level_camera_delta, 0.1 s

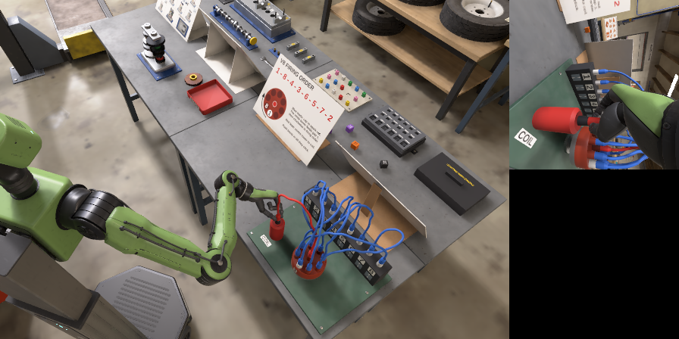R 77 1145 618, 41 68 -60, 86 -7 51, 0, tips 13 42 121, 15 67 126, 7 45 62, -10 43 56. Base. Camera 2113, 0 81 58, 100 0 0

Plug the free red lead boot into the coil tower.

R502503501500500501500t504511495i505474490m500499505r500499504 B500500500
